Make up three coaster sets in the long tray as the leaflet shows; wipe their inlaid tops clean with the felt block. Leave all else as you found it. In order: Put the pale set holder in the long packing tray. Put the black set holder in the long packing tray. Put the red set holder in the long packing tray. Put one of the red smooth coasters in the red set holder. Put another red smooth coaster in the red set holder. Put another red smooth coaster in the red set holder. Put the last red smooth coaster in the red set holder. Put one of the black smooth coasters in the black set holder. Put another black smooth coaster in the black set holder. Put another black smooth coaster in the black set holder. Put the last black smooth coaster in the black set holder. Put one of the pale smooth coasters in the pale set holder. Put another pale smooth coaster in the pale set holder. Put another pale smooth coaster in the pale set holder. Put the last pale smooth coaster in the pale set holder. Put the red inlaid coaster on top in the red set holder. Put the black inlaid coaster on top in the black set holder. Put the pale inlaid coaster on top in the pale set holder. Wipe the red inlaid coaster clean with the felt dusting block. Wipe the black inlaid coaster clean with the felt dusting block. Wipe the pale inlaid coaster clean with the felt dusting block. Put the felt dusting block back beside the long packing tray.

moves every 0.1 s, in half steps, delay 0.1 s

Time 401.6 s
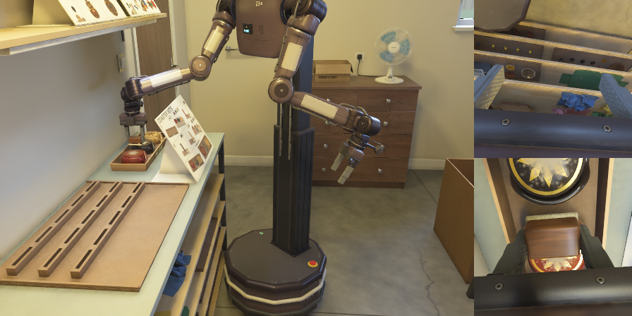C522 R384650682500600501600500492055e461568690 L593657599454589500500500400110e542580623

R499496456
R500498481
hold
hold
R503498503
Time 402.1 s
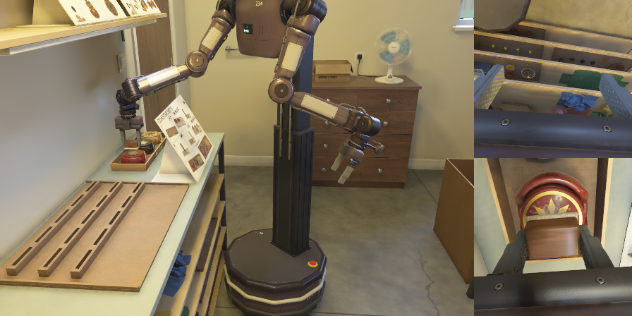C522 R384649671500600501600500493055e459564685 L593657599454589500500500400110e542580623

R501500502
R494506506
R488514513
R486522515498500501500
R490526514
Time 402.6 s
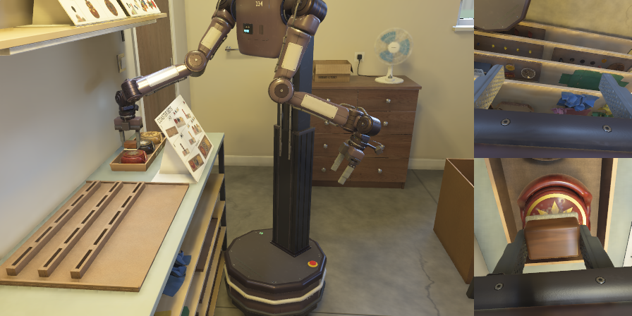C522 R382651672500600501600500493055e457563686 L593657599454589500500500400110e542580623

R494520508
R498510501
R500502483
R505502466
R520502467
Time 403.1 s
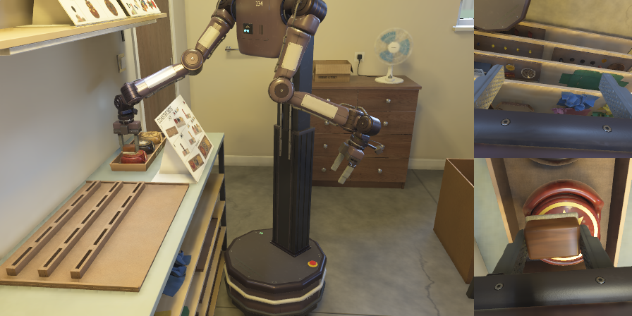C522 R380655672500600500600500493055e453562688 L593657599454589500500500400110e542580623

R535502479
R542502504
R535502526
R513502538
R489502540
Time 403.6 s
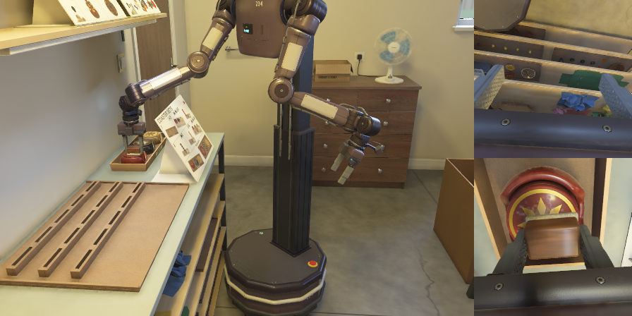C522 R387655669499600500600501493055e461565685 L593657599454589500500500400110e542580623

R468502524
R462502501
R474502480
R494502466
R518502468
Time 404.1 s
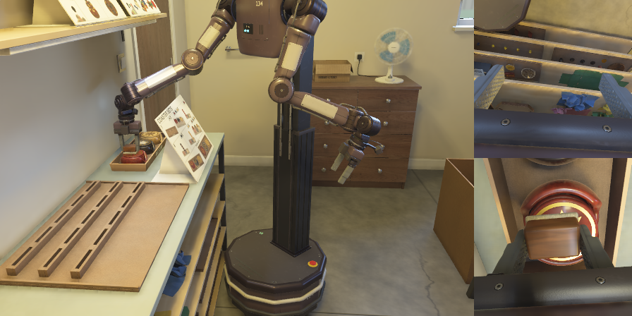C522 R381655672500600500600500492055e453562688 L593657599454589500500500400110e542580623

R537502478
R544502504
R537502525
R512502538
R487502541
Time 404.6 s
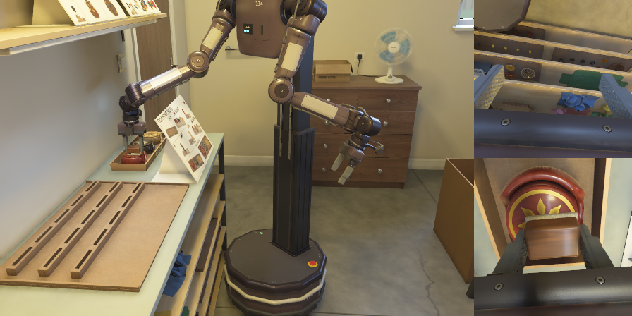C522 R387655669499600500600501493055e461565685 L593657599454589500500500400110e542580623

R470502523
R464502500
R473502478
R492502465
R520502465
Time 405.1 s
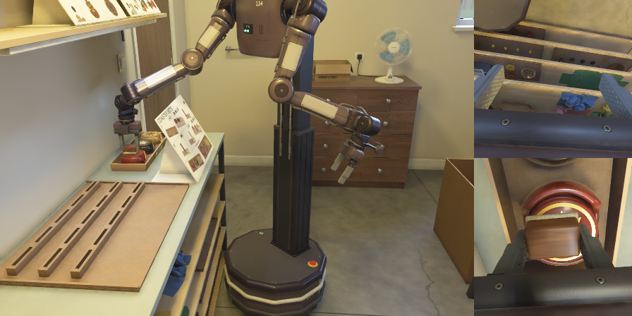C522 R380655672500600500600500492055e453561688 L593657599454589500500500400110e542580623

R539502480
R544502504
R536500523
R523490522
R508478516
